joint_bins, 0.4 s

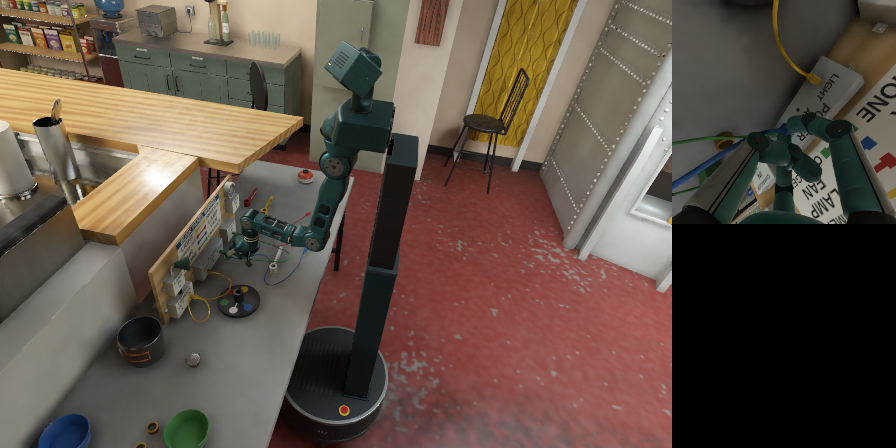R joints 6 4 95 0 -97 -5, 497 -37 84, 66 -2 -75, 75 -2 66, 20, tips 0 29 103, 11 6 148, -12 7 148. Torso joints 754. Base. Camera -64 1150 1269, 9 -79 -61, -98 -18 8

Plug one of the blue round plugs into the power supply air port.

125 139 82 125 172 131 9 128 128 128 128 128 128 128 128 128 128 128 128 128
